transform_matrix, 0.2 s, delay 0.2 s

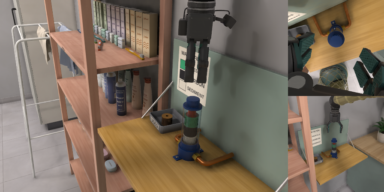R 857 -500 262, 0 0 -100, -70 -72 -1, 90. Camera 403 -951 482, 50 76 -42, 84 -55 0
matrix: 0.718 -0.696 0.004 0.857 -0.696 -0.718 0.004 -0.500 0.000 -0.006 -1.000 0.262; gripper: 0.090

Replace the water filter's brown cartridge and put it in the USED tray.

done
